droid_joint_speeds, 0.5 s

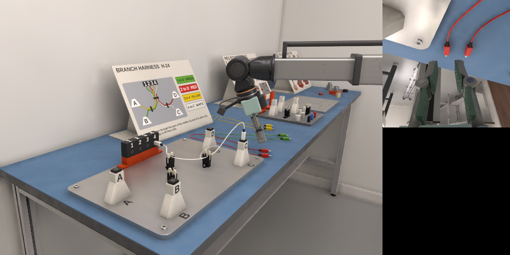R joints -18 87 159 188 -4 -109 169, 742 213 71, -32 -17 -93, 48 -88 0, 26. Torso joints 679. Base. Camera 391 1113 383, 54 -79 -29, -82 -57 2

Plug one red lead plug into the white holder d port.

[0.00, -0.02, -0.002, -0.002, 0.00, 0.02, 0.00, 0.73, 0.000, 0.000, 0.000, 0.000]
